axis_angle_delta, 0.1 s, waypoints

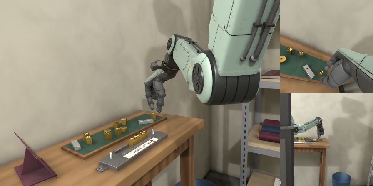R 421 -538 64, 3 -1 -100, 79 -61 3, 12, tips 20 34 149, 21 78 150, 8 52 90, -13 48 79. Base. Camera 153 254 285, 38 -91 -19, -93 -37 -6

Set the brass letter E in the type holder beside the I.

position: 0.7 -0.3 -1.0; rotation: -0.30 0.21 0.93 1.1; thumb: 0.0 0.0 0.0; index: 0.0 0.0 0.0; middle: 0.0 0.0 0.0; ring: 0.0 0.0 -0.1
base: 0.0 0.0 0.0
